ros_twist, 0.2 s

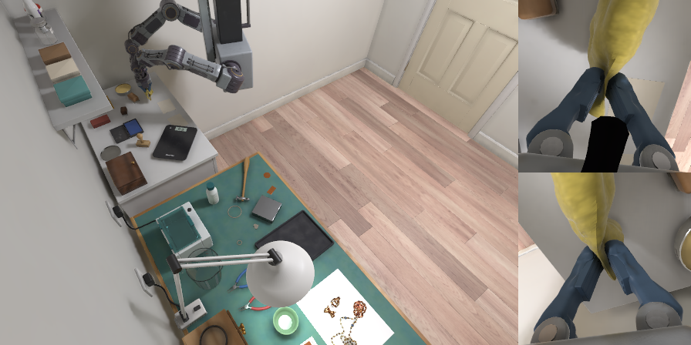R 483 -159 148, -2 10 -99, 99 16 0, 2. L 467 -51 150, 4 -24 -97, -99 -17 0, 2. Base. Camera 214 1382 1182, -15 -57 -81, -97 26 -1

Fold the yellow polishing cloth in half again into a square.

right_twist: {linear: {x: 0.000, y: 0.002, z: 0.001}, angular: {x: 0.00, y: 0.00, z: 0.00}}
right_gripper: {position: 0.001}
left_twist: {linear: {x: 0.000, y: 0.000, z: 0.000}, angular: {x: 0.00, y: 0.00, z: 0.00}}
left_gripper: {position: 0.006}
cmd_vel: {linear: {x: 0.000, y: 0.000}, angular: {z: 0.00}}
